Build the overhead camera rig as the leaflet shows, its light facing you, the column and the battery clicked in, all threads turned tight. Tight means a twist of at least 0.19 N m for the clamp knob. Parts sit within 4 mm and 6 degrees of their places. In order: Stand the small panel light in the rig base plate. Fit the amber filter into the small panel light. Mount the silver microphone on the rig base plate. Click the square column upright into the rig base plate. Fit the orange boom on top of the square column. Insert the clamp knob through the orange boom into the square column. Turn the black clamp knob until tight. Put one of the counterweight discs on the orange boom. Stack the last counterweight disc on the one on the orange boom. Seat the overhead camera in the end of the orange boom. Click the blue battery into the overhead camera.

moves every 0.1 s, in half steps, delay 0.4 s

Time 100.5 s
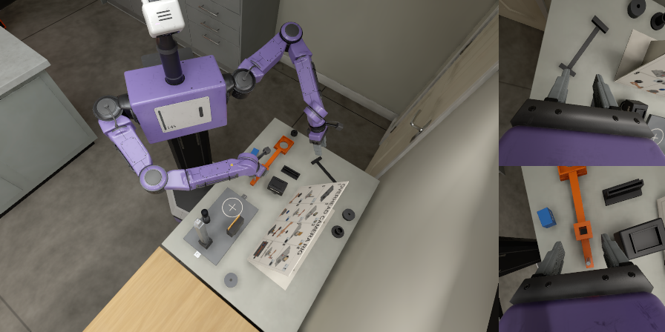C561 R527771397531587540579500438070e428715354 L596754413534591475449496414045e552677501

hold
hold
hold
R505514507
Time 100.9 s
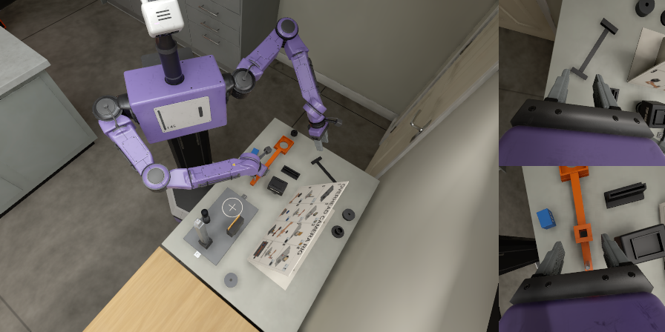C561 R527771398530587540580500440070e430716356 L599756419538589475444500417045e548675504

R511530513
R518544522
R522548524
R520548524
R516542520498500500500
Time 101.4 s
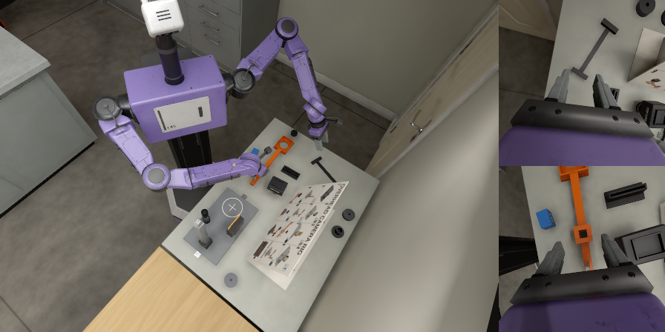C561 R528773399530586540580500440070e430716356 L599756419538589475444500417045e548675504

R513532513
R509520509
R504510504
hold
